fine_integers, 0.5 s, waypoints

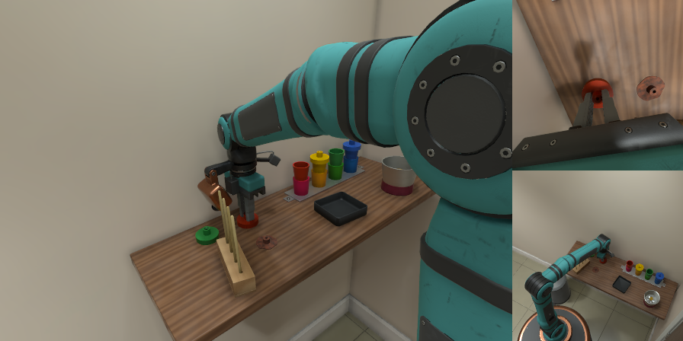R 621 -184 27, 0 0 -100, -100 9 0, 17. Base. Camera 93 217 458, 69 -58 -42, -66 -75 -6
62078,-18439,2696,21173,-23129,11,1714,0,0,0

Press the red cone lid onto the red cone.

61961,-19008,5383,21173,-23129,7,1148,17,-10,0
